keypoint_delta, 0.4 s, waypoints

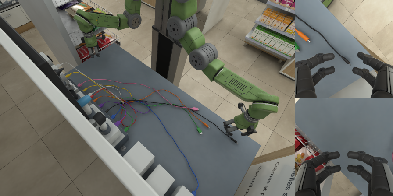R -340 750 799, 0 100 0, 21 0 -98, 15, tips 19 -16 130, 18 16 130, -18 16 131, -18 -16 131. L 447 769 269, 0 100 -9, 100 0 0, 53, tips 18 40 142, 18 -29 131, -18 -29 131, -18 29 131. Base. Camera 821, 0 85 52, 100 -1 0

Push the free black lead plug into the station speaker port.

R500500500501500495499500504t500500500i500500500m500500500r500499500 L496504491478499521531500492t500484488i500509499m500510500r500490500 B500500500
